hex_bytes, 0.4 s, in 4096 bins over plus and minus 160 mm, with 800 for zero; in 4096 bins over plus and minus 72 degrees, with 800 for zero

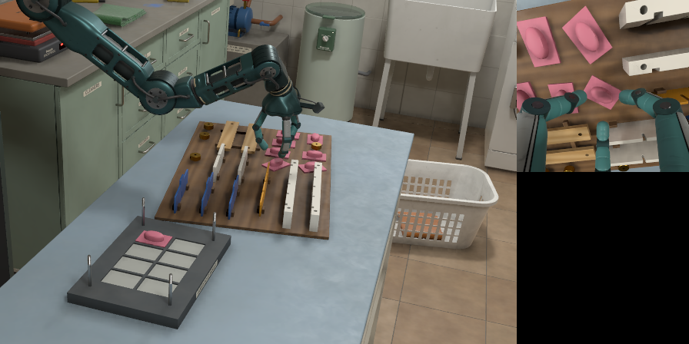R 105 737 1678, 0 100 0, -70 0 -71, 50, tips 0 -33 152, 29 17 152, -29 17 153. Base. Camera 800, 3 44 90, 100 -8 0

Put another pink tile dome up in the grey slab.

800800814800800800A93800800800800800800800800800800800800
